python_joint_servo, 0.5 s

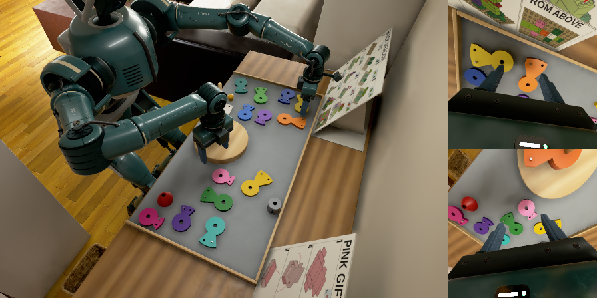R joints 108 40 -104 105 -77 85 -92, 446 -158 887, 1 0 -100, 43 90 0, 75. L joints 97 13 -123 31 -60 80 19, 648 231 818, 0 0 -100, 10 -99 0, 74. Torso joints 268. Base. Camera 682 -642 1564, -24 58 -78, 92 38 -1
right.servo_j([1.889, 0.698, -1.810, 1.826, -1.349, 1.481, -1.610])
right.gripper.move(0.075)
left.servo_j([1.685, 0.229, -2.141, 0.542, -1.040, 1.399, 0.335])
left.gripper.move(0.074)
torso.move(0.268)
base.move(0.000, 0.000, 0.000)

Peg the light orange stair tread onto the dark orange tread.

right.servo_j([1.853, 0.497, -1.861, 1.348, -1.312, 1.492, -0.899])
left.servo_j([1.685, 0.229, -2.141, 0.540, -1.039, 1.400, 0.334])
